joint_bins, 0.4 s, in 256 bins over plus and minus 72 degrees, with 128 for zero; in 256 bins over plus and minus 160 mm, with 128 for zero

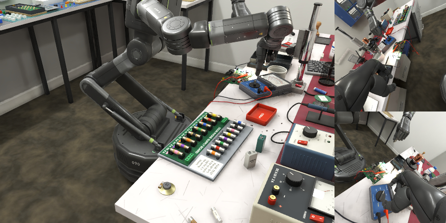R joints 85 43 -60 63 108 -99 -75, 553 -279 94, -7 -1 -100, -15 99 0, 29, tips 15 16 124, 15 77 125, 6 44 74, -10 40 66, -21 39 59. L joints 105 45 -91 128 75 -57 32, 409 47 110, 0 0 -100, -55 83 0, 7, tips 15 -32 124, 15 -63 126, 7 -44 74, -10 -41 66, -21 -39 60. Torso joints 177. Base. Camera 632 -1296 516, -33 78 -53, 92 39 -1

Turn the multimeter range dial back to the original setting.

120 129 128 129 125 137 129 78 128 128 128 128 128 128 128 128 128 128 128 128 128 128 128 128 128 128 128 128 128 128 17 128 128 128 128 128 128 128 128 128 128 128 128 128 128 128 128 128 128 128
